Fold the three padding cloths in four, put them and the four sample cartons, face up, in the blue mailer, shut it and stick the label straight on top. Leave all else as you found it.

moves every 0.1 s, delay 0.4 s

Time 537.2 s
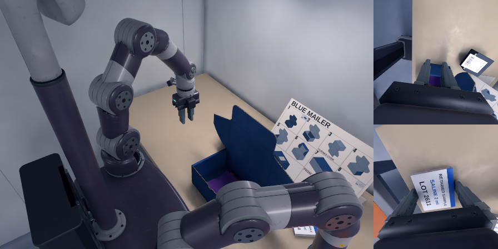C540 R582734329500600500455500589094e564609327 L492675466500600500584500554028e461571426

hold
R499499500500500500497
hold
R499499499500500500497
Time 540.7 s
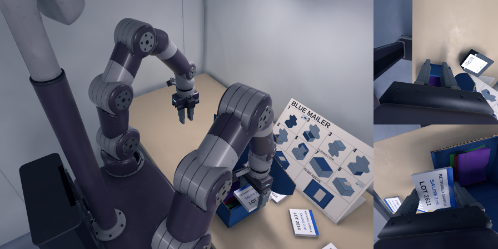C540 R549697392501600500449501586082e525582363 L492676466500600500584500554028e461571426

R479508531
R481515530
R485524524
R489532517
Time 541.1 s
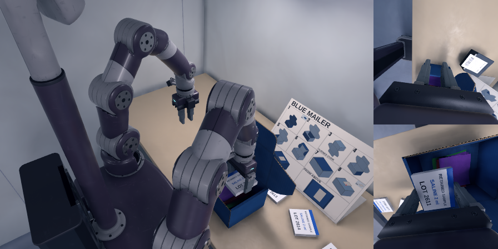C540 R540698407501600499447501585082e519585371 L492676466500600500584500554028e461571426

R494537510
R497537504
R498531500
R499522499
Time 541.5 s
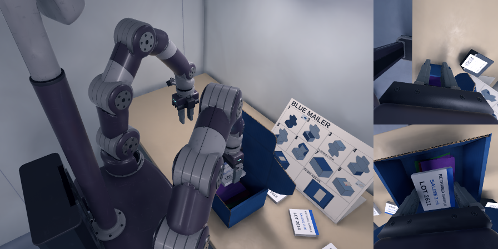C540 R533703419500600499446501584082e516593381 L492676466500600500584500554028e461571426

R500511499
R500503499
hold
hold
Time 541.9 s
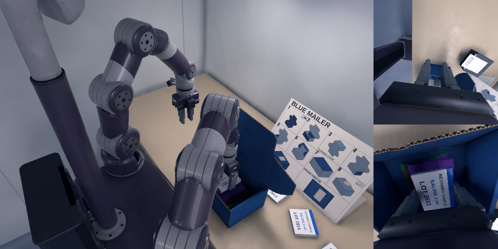C540 R530720423500600499446501584082e517605388 L492676466500600500584500554028e461571426

hold
hold
R500499498
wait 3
R500500499
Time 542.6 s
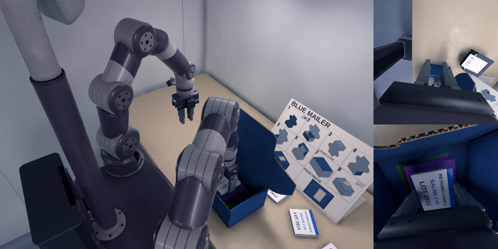C540 R530723424500600500446500584082e517607389 L492676466500600500584500554028e461571426

R500502499
R500503498
R500503498
R500504499
R500504499
R500503498
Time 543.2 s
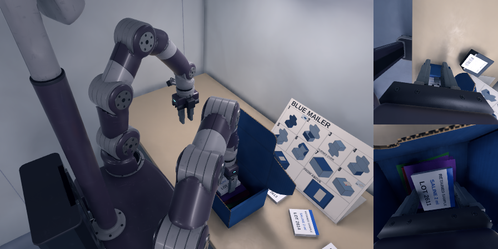C540 R531724423500600500446500584082e517608389 L492676466500600500584500554028e461571426

R499503498
R499503499
R500503499
R500504498
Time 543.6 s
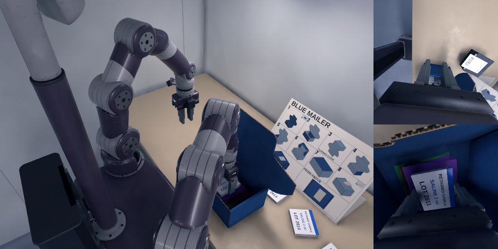C540 R531726423500600500446500584082e518609389 L492676466500600500584500554028e461571426

R500504498
R500503499501500500500
R500503499
R500504498
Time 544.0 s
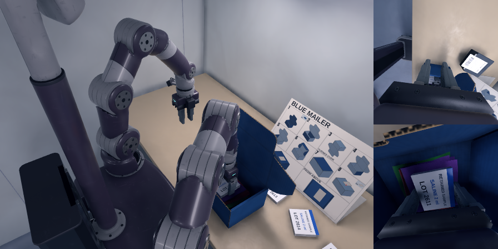C540 R531727423500600500446500584082e518611390 L492676466500600500584500554028e461571426

R500504499
hold
hold
R500499498
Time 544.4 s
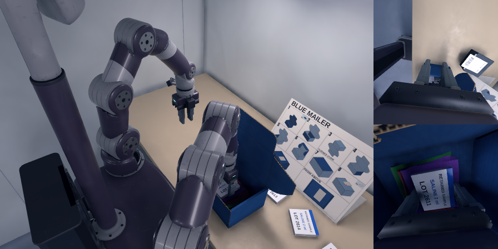C540 R531729423500600500446500584082e518612390 L492676466500600500584500554028e461571426

hold
hold
hold
hold
hold
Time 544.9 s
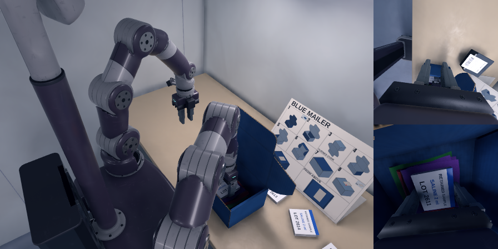C540 R531730423500600500446500584082e518613390 L492676466500600500584500554028e461571426

R500500499500500500511
hold
hold
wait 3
R499492498
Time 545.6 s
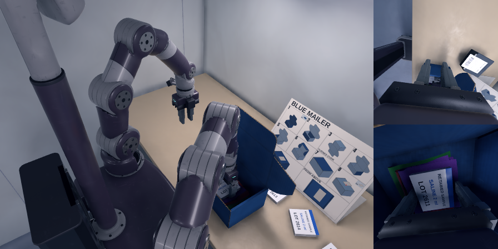C540 R531730423500600500446500584093e518613391 L492676466500600500584500554028e461571426

R499484498
R499475499
R500469498
R500466497
R501466495
R503467494
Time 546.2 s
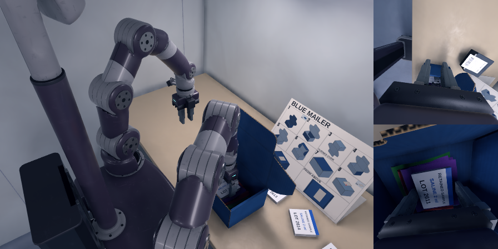C540 R531727423500600500446500584093e518610390 L492676466500600500584500554028e461571426

R504468493
R503474493
R502482494
R501490497
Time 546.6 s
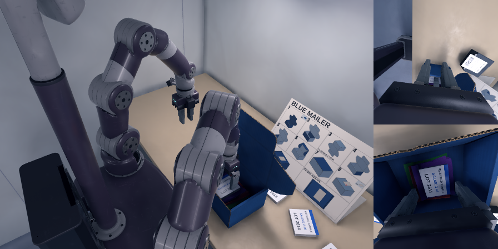C540 R531713422500600500446500584093e516599384 L492676466500600500584500554028e461571426

hold
hold
hold
R505498490
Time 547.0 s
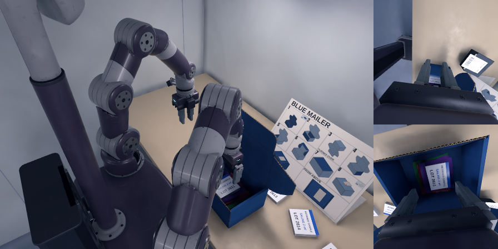C540 R532702419500600500446500584093e516591379 L492676466500600500584500554028e461571426

R511497481
R517496472
R522495466500501500500
R524496462
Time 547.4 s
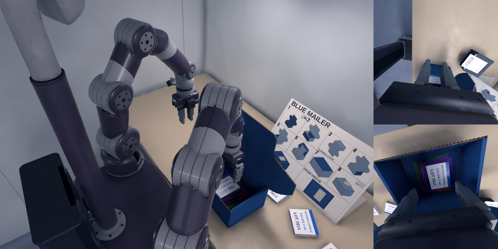C540 R532701419500600500446500584093e516591378 L492676466500600500584500554028e461571426

R525497462
R525498463
R525499462499500500500
R526500463
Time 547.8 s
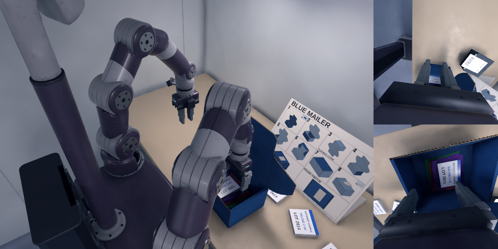C540 R538700410500600500446500584093e520587372 L492676466500600500584500554028e461571426

R527501464
R529503466
R530504467500501500500
R531504467
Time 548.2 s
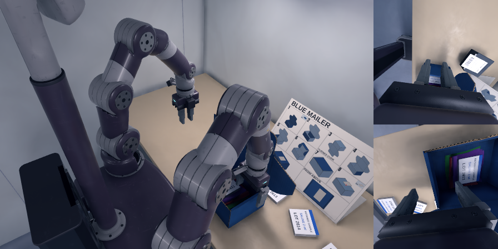C540 R548699394500600501447499584093e527583363 L492676466500600500584500554028e461571426

R532505468499501499500
R534506471
R535508474499501499500
R537510477
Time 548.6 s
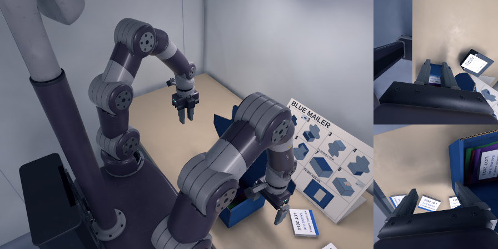C540 R562701376499600501447499585093e535584354 L492676466500600500584500554028e461571426

R538512479500501499500
R539514482500502499500
R539515485
R537518487499501499500
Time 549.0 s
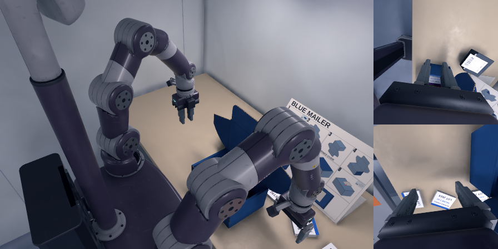C540 R577704363499600500448499585093e544588347 L492675466500600500584500554028e461571426

R537521488
R534526489500501499500
R530529491
R521526494500501498500
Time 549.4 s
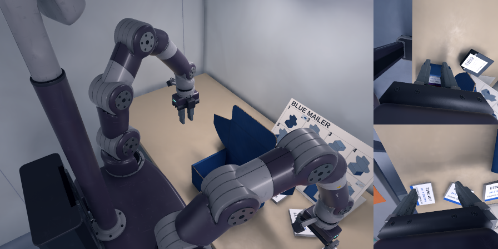C540 R593710355498600501450499586093e555597342 L492675466500600500584500554028e461571426

R513519497
R506510499
hold
R500499500
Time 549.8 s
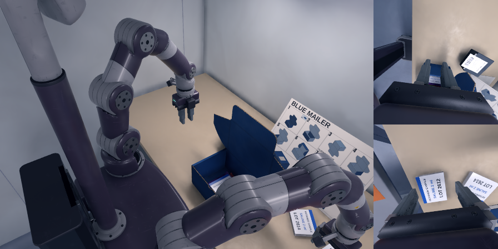C540 R608721350498600500451499587093e565612339 L492675466500600500584500554028e461571426

hold
hold
hold
hold
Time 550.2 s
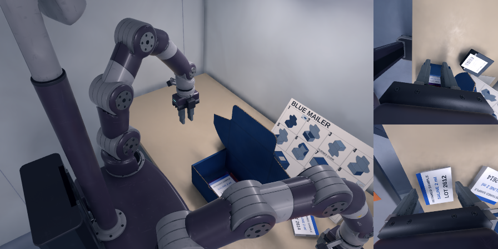C540 R612727349499600500452500588093e567618339 L492675466500600500584500554028e461571426

R499499501
hold
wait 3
R500501501
R500503502
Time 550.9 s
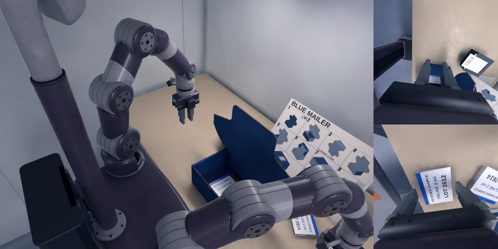C540 R612727349500600500452500588093e567618339 L492675466500600500584500554028e461571426

R500505502
R500505501
R500504500500499500500
R499504500
R499505500
R499505500
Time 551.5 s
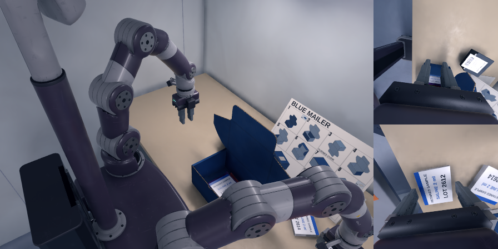C540 R612728350500600500452500588093e567620340 L492675466500600500584500554028e461571426

R499504499
R499504499
R499504500
hold
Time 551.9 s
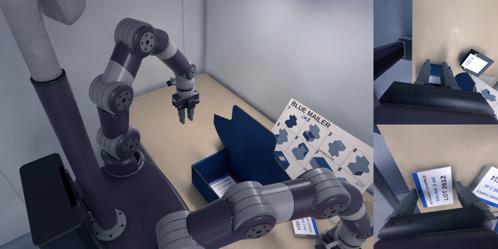C540 R613731350500600500451500587093e568622340 L492675466500600500584500554028e461571426

hold
hold
hold
hold
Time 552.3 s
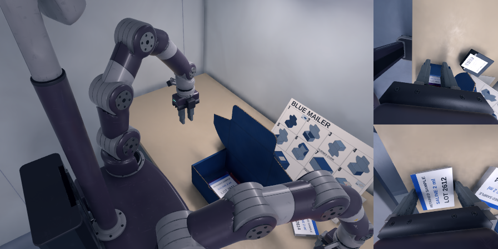C540 R613733350500600500451500587093e568624340 L492675466500600500584500554028e461571426

R499499499
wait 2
R499499500500500500497
hold
R499499499500500500497
hold
R499499500500500499497
hold
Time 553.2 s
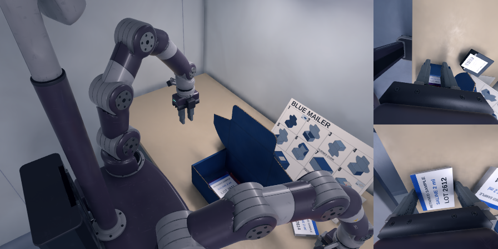C540 R613733350500600500451500587090e568624340 L492675466500600500584500554028e461571426

R499499500500500500497
hold
R499499499500500500497
hold
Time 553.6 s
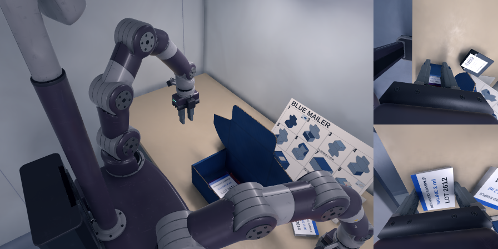C540 R613733350500600500451500587084e568624340 L492675466500600500584500554028e461571426

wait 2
R497490500
R495480499
R490470500
R484464500
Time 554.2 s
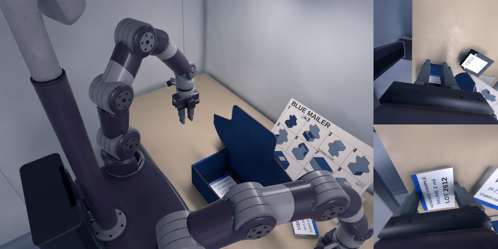C540 R613733350500600500451500587082e568624340 L492675466500600500584500554028e461571426

R477466501
R470471503
R466475505500499501500
R464478507
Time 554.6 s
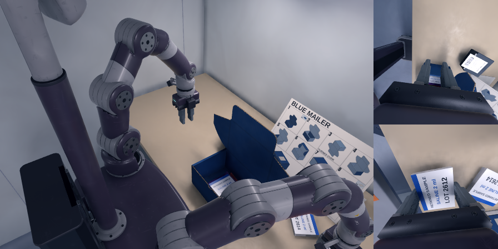C540 R610726350500600500451500587082e566616340 L492675466500600500584500554028e461571426

R463480508
R462482510
R462484513500499501500
R463486516
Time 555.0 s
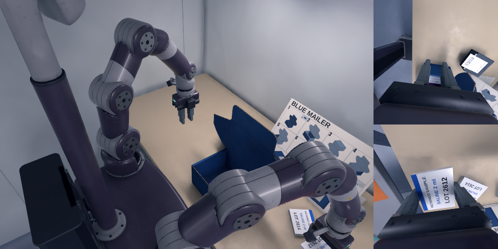C540 R598713352501600500450500587082e557600340 L492675466500600500584500554028e461571426

R466487520500499501500
R467488524
R469489526
R470490528500499501500
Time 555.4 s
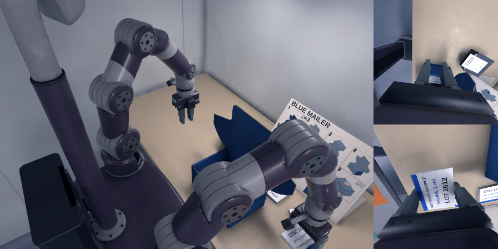C540 R582705357501600500450500586082e547589343 L492675466500600500584500554028e461571426

R471491529
R472493530
R473495532501499501500
R473497533
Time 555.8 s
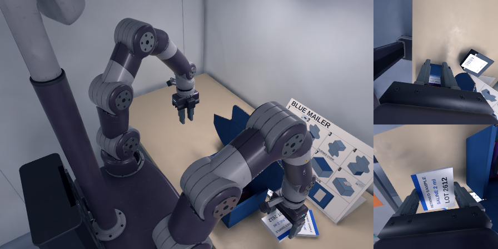C540 R568700367500600500449501586082e537583349 L492676466500600500584500554028e461571426

R475499534501499500500
R476499535
R476500534
R476500534
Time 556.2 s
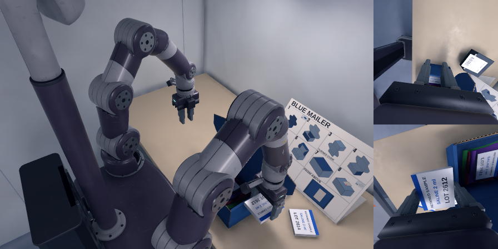C540 R557697381500600499448501585082e529581356 L492676466500600500584500554028e461571426

R476500535501499501500
R476502535
R477505534
R479510533501499500500
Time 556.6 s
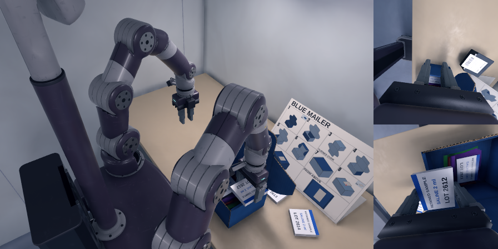C540 R546697397500600499447501585082e523583365 L492676466500600500584500554028e461571426

R482519529
R486528523
R492535513
R496538505
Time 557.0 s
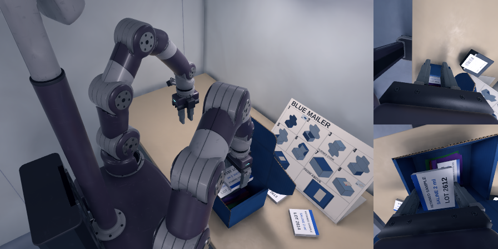C540 R537698412500600499447501585082e518587373 L492676466500600500584500554028e461571426

R498532501
R499523500
R499512499
R499503499
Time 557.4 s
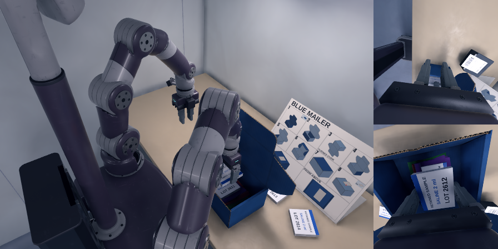C540 R531710423500600499446501584082e516598383 L492676466500600500584500554028e461571426

hold
hold
hold
hold
